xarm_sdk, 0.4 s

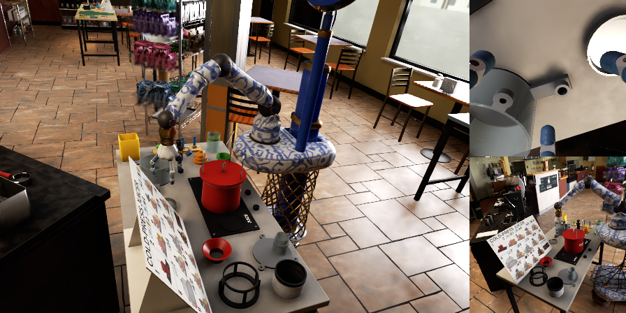R 571 137 101, -1 0 -100, 84 55 -1, 110, tips 0 -63 147, 54 31 146, -54 32 147. Base. Camera 766 1310 878, -34 -80 -50, -94 34 9
arm.set_servo_cartesian([570.9, 136.9, 100.7, -179.5, -0.6, 123.1])
arm.set_gripper_position(657)
arm.move_thumb(0.0, -63.2, 146.5)
arm.move_index(54.0, 31.5, 146.3)
arm.move_middle(-54.5, 31.6, 146.6)
base.move(0.0, 0.0, 0.0)

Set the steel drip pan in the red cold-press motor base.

arm.set_servo_cartesian([589.6, 216.4, 56.9, -180.0, -0.5, 115.2])
arm.set_gripper_position(654)
arm.move_thumb(0.0, -62.5, 146.1)
arm.move_index(54.3, 31.7, 146.3)
arm.move_middle(-54.4, 31.7, 146.3)
base.move(0.0, 0.1, 0.0)
